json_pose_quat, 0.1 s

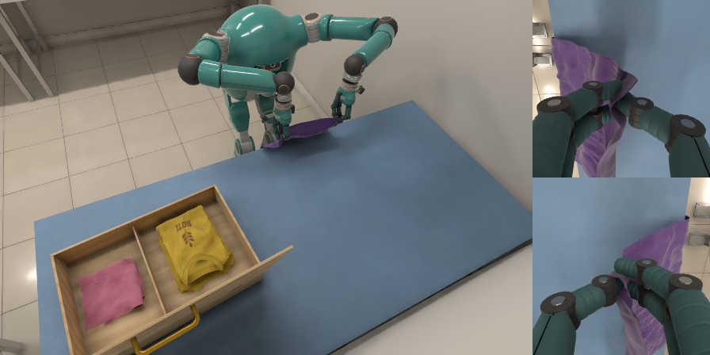R 525 -131 163, 10 3 -99, -100 -1 -10, 0, tips 0 0 141, 12 2 143, -12 4 145. L 526 132 163, 10 -4 -99, 99 -1 10, 0, tips 0 3 142, 12 -4 143, -12 -5 144. Base. Camera 1208 -562 1030, -50 28 -82, 42 91 5
{"right": {"position": [0.525, -0.131, 0.163], "rotation": [0.043, -0.710, 0.702, -0.026], "gripper": 0.000, "thumb": [0.000, 0.000, 0.141], "index": [0.012, 0.002, 0.143], "middle": [-0.012, 0.004, 0.145]}, "left": {"position": [0.526, 0.132, 0.163], "rotation": [0.051, 0.709, 0.703, 0.021], "gripper": 0.000, "thumb": [0.000, 0.003, 0.142], "index": [0.012, -0.004, 0.143], "middle": [-0.012, -0.005, 0.144]}, "base": [0.000, 0.000, 0.000]}

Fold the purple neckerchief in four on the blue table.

{"right": {"position": [0.546, -0.131, 0.154], "rotation": [0.044, -0.710, 0.702, -0.031], "thumb": [0.000, 0.020, 0.127], "index": [0.012, -0.014, 0.134], "middle": [-0.012, -0.014, 0.134]}, "left": {"position": [0.548, 0.132, 0.156], "rotation": [0.052, 0.709, 0.703, 0.023], "thumb": [0.000, -0.016, 0.129], "index": [0.012, 0.012, 0.135], "middle": [-0.012, 0.011, 0.135]}}
